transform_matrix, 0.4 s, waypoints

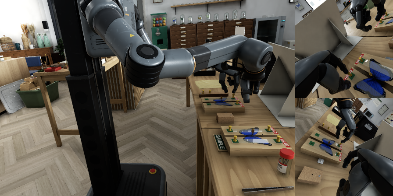R 580 -149 95, 1 0 -100, 34 94 0, 16, tips 17 24 108, 26 69 109, 6 43 74, -13 40 66. L 573 48 70, 11 -5 -99, -91 40 -12, 8, tips 17 -29 124, 25 -63 125, 6 -44 75, -13 -40 66. Base. Camera 323 -887 395, -16 92 -35, 99 13 -8
right matrix: -0.942 0.336 0.008 0.580 0.336 0.942 -0.004 -0.149 -0.009 -0.001 -1.000 0.095; gripper: 0.016; thumb: 0.017 0.024 0.108; index: 0.026 0.069 0.109; middle: 0.006 0.043 0.074; ring: -0.013 0.040 0.066
left matrix: -0.403 -0.909 0.106 0.573 -0.915 0.400 -0.054 0.048 0.007 -0.118 -0.993 0.070; gripper: 0.008; thumb: 0.017 -0.029 0.124; index: 0.025 -0.063 0.125; middle: 0.006 -0.044 0.075; ring: -0.013 -0.040 0.066
base: 0.000 0.000 0.000

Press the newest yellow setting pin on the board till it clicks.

right matrix: -0.942 0.336 0.008 0.580 0.336 0.942 -0.004 -0.149 -0.008 -0.001 -1.000 0.095; gripper: 0.017
left matrix: -0.404 -0.909 0.105 0.573 -0.915 0.400 -0.053 0.047 0.006 -0.117 -0.993 0.068
